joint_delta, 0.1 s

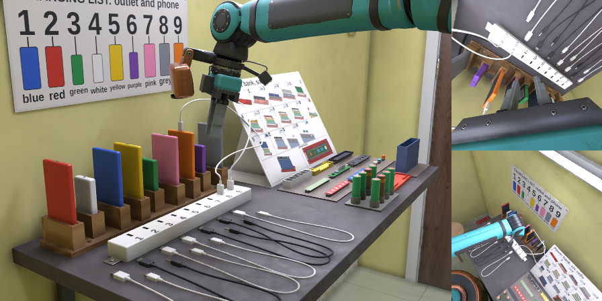R joints -4 1 94 12 77 -60, 695 83 185, 11 20 -97, -88 48 0, 30. Base. Camera -55 753 384, 71 -67 -23, -69 -73 -1

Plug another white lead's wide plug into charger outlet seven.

R534440603586367556500 B500500500
